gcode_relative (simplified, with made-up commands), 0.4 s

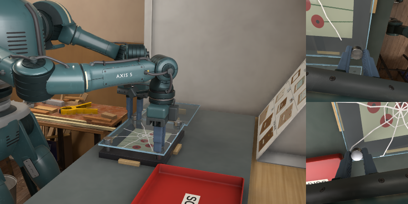R 580 -90 69, -1 0 -100, -5 100 0, 24. L 430 119 68, -1 1 -100, -99 15 1, 24. Base. Camera 810 -882 431, -29 91 -28, 95 31 2

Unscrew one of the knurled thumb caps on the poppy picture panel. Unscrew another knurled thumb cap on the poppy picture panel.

T1 G91 G1 X0.0 Y0.0 Z0.0 A-0.2 B-0.2 C0.6 S35.6
T2 G91 G1 X-0.7 Y-0.3 Z0.0 A0.1 B0.3 C0.6 S35.8
